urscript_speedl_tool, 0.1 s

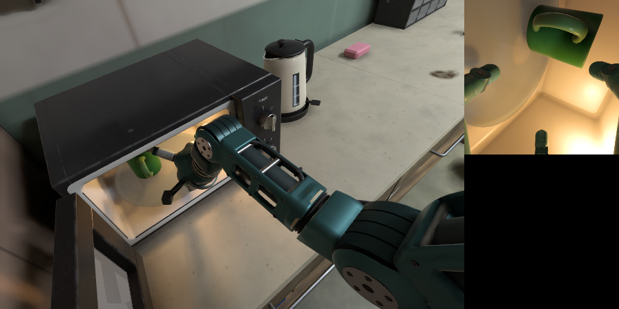R -187 417 416, -59 41 70, -2 -87 49, 117, tips 0 -63 153, 60 35 153, -60 35 153. Camera 482, -9 72 69, 99 13 0

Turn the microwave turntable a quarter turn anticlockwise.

speedl(in_tool([-0.037, 0.018, 0.013, 0.02, -0.01, -0.25]), a=5)
rq_move(31)
set_thumb([0.000, -0.014, -0.004])
set_index([0.000, 0.000, 0.000])
set_middle([0.000, 0.000, 0.000])
